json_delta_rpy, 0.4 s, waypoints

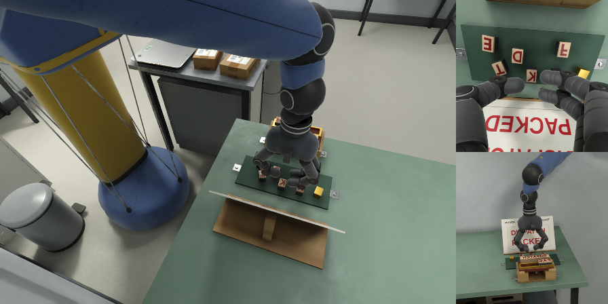R 880 -13 53, 0 0 -100, 97 25 0, 21, tips 0 -22 159, 15 21 160, -15 21 160. Base. Camera 989 -376 589, -40 51 -76, 82 57 -5

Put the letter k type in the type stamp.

{"arm": {"position": {"x": -0.1, "y": 0.5, "z": -22.9}, "grip": 0.14, "thumb": {"thumb_x": 0.0, "thumb_y": 0.3, "thumb_z": 0.0}, "index": {"index_x": 0.0, "index_y": 0.1, "index_z": -0.1}, "middle": {"middle_x": 0.0, "middle_y": 0.1, "middle_z": -0.1}}, "base": {"forward": -0.1, "left": 0.0, "turn_left": 0.0}}
